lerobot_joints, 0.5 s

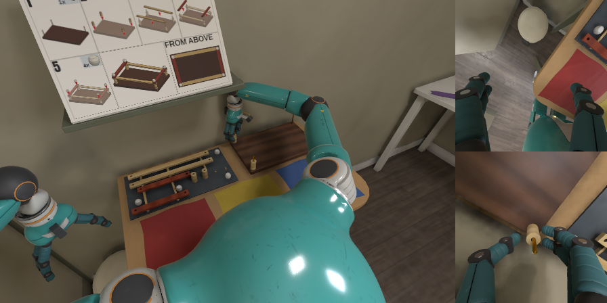R joints 95 69 -57 85 -92 94 101, 584 -298 59, 1 2 -100, -44 90 1, 34, tips 0 -26 146, 12 25 146, -12 25 147. L joints 104 114 -54 134 -61 94 -20, 332 329 184, 0 -1 -100, 34 -94 1, 126, tips 0 75 145, 12 -74 147, -12 -74 147. Torso joints 379. Base. Camera -74 147 719, 61 -38 -69, -55 -84 -3
{"right_j1.pos": 94.6, "right_j2.pos": 69.4, "right_j3.pos": -57.1, "right_j4.pos": 84.7, "right_j5.pos": -91.6, "right_j6.pos": 93.9, "right_j7.pos": 100.5, "right_grip.pos": 27, "right_thumb_x.pos": 0.0, "right_thumb_y.pos": -26.1, "right_thumb_z.pos": 145.7, "right_index_x.pos": 11.5, "right_index_y.pos": 24.7, "right_index_z.pos": 146.5, "right_middle_x.pos": -11.5, "right_middle_y.pos": 25.3, "right_middle_z.pos": 146.7, "left_j1.pos": 104.1, "left_j2.pos": 114.1, "left_j3.pos": -54.2, "left_j4.pos": 134.2, "left_j5.pos": -61.4, "left_j6.pos": 93.9, "left_j7.pos": -20.3, "left_grip.pos": 100, "left_thumb_x.pos": 0.0, "left_thumb_y.pos": 75.1, "left_thumb_z.pos": 145.4, "left_index_x.pos": 11.5, "left_index_y.pos": -74.1, "left_index_z.pos": 146.5, "left_middle_x.pos": -11.5, "left_middle_y.pos": -74.1, "left_middle_z.pos": 146.5, "t1.pos": 378.7, "forward.pos": 0.0, "left.pos": 0.0, "turn_left.pos": 0.0}

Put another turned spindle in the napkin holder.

{"right_j1.pos": 92.2, "right_j2.pos": 76.8, "right_j3.pos": -54.7, "right_j4.pos": 95.6, "right_j5.pos": -88.4, "right_j6.pos": 94.3, "right_j7.pos": 103.6, "right_grip.pos": 27, "right_thumb_x.pos": 0.0, "right_thumb_y.pos": -26.3, "right_thumb_z.pos": 145.7, "right_index_x.pos": 11.5, "right_index_y.pos": 24.5, "right_index_z.pos": 146.5, "right_middle_x.pos": -11.5, "right_middle_y.pos": 25.4, "right_middle_z.pos": 146.6, "left_j1.pos": 104.1, "left_j2.pos": 114.2, "left_j3.pos": -54.3, "left_j4.pos": 134.2, "left_j5.pos": -61.4, "left_j6.pos": 93.9, "left_j7.pos": -20.4, "left_grip.pos": 100, "left_thumb_x.pos": 0.0, "left_thumb_y.pos": 75.2, "left_thumb_z.pos": 145.4, "left_index_x.pos": 11.5, "left_index_y.pos": -74.1, "left_index_z.pos": 146.5, "left_middle_x.pos": -11.5, "left_middle_y.pos": -74.1, "left_middle_z.pos": 146.5, "t1.pos": 378.7, "forward.pos": -0.2, "left.pos": 0.2, "turn_left.pos": 0.0}
